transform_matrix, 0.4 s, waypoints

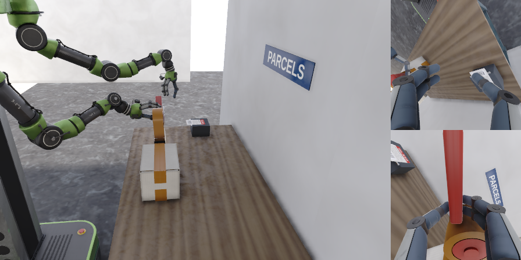R 643 167 242, 100 -4 2, -3 -34 94, 16, tips 0 -16 145, 12 17 146, -12 16 145. L 716 438 241, -8 -50 -86, 66 63 -42, 60, tips 0 39 145, 12 -38 147, -12 -38 147. Base. Camera 651 -1118 744, 13 89 -43, 99 -13 3
right matrix: 0.029 -0.032 0.999 0.643 0.939 -0.342 -0.038 0.167 0.343 0.939 0.020 0.242; gripper: 0.016; thumb: 0.000 -0.016 0.145; index: 0.012 0.017 0.146; middle: -0.012 0.016 0.145
left matrix: -0.750 0.657 -0.076 0.716 0.598 0.625 -0.502 0.438 -0.282 -0.422 -0.862 0.241; gripper: 0.060; thumb: 0.000 0.039 0.145; index: 0.012 -0.038 0.147; middle: -0.012 -0.038 0.147
base: 0.000 0.000 0.000

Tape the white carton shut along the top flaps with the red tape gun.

right matrix: 0.028 -0.027 0.999 0.643 0.995 -0.090 -0.031 0.179 0.091 0.996 0.024 0.189; gripper: 0.001; thumb: 0.000 0.009 0.133; index: 0.012 -0.004 0.136; middle: -0.012 -0.005 0.136
left matrix: -0.752 0.655 -0.076 0.716 0.597 0.627 -0.501 0.438 -0.281 -0.422 -0.862 0.241; thumb: 0.000 0.040 0.146
